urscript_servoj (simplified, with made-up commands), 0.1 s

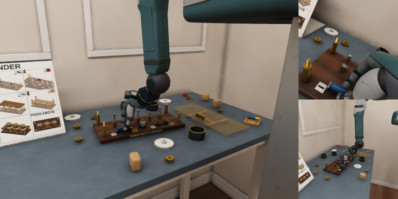R joints -33 83 103 -49 28, 445 290 43, -3 31 -95, 98 20 3, 3, tips 15 33 124, 16 57 125, 7 45 63. Torso joints 943. Base. Camera -297 356 385, 93 -20 -31, -21 -98 1
servoj([-0.5844, 1.4572, 1.7922, -0.8503, 0.4830])
rq_move(247)
set_thumb([0.015, 0.033, 0.124])
set_index([0.016, 0.057, 0.125])
set_middle([0.007, 0.045, 0.063])
set_torso([0.943])
set_base([0.000, 0.000, 0.0000])

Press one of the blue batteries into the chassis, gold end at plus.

servoj([-0.5823, 1.4732, 1.7758, -0.8495, 0.4816])
rq_move(255)
set_thumb([0.017, 0.044, 0.121])
set_index([0.018, 0.047, 0.122])
